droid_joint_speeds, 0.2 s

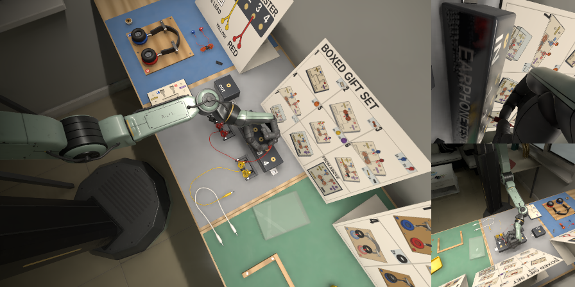R joints 23 25 59 -71 -45 5, 632 -444 847, -27 -88 -39, 95 -30 1, 0, tips 22 43 128, 25 63 131, 8 54 78, -14 51 69. Torso joints 667. Camera 367 -433 1532, 22 19 -96, 67 -75 0

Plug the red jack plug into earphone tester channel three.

[0.00, 0.00, 0.00, 0.00, 0.00, 0.00, 1.00, 0.005, 0.016, -0.010, 0.005, -0.015, -0.010, 0.000, 0.000, 0.000, 0.000, 0.000, 0.000, 0.000]
